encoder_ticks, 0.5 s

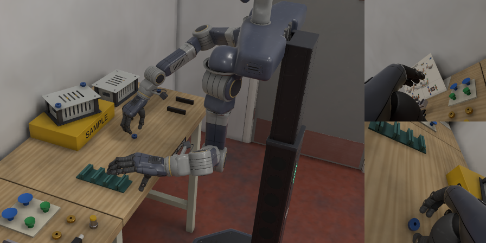R joints 21 70 -106 79 70 -34 3, 492 41 905, 0 0 -100, 48 88 0, 36, tips 15 21 124, 23 72 125, 6 73 125, -10 40 66, -22 39 59. L joints 73 4 25 116 72 -87 -59, 261 519 1077, 61 21 -77, -72 -26 -64, 96, tips 15 12 123, 21 -106 124, 4 -106 125, -13 -107 122, -28 -104 102. Torso joints 680. Base. Camera -312 1518 2009, 31 -78 -54, -92 -39 4
2289,2844,843,2943,2850,1656,2082,36,15,21,124,23,72,125,6,73,125,-10,40,66,-22,39,59,2883,2091,2333,3363,2866,1053,1372,96,15,12,123,21,-106,124,4,-106,125,-13,-107,122,-28,-104,102,680,0,0,2048

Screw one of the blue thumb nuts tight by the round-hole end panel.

2284,2834,840,2937,2842,1662,2083,37,15,21,124,23,72,124,6,73,125,-10,40,66,-21,39,60,2883,2091,2333,3362,2866,1054,1372,96,15,12,123,21,-106,124,4,-106,125,-13,-107,122,-28,-104,102,680,0,0,2048
